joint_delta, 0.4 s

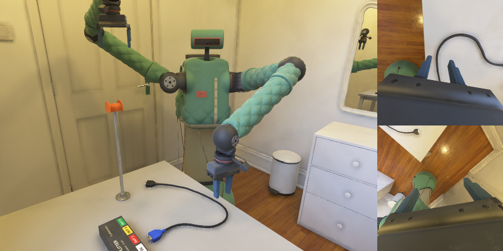R joints 13 123 18 112 -47 103 -151, 485 -490 570, 0 0 -100, 0 -100 0, 110. L joints 106 8 -124 73 116 -65 79, 905 -77 67, 2 -1 -100, 42 -91 2, 41. Torso joints 553. Camera 1591 -263 552, -94 9 -32, 9 100 0

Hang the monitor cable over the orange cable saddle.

R501500500500500501500500 L496502504500499489512500
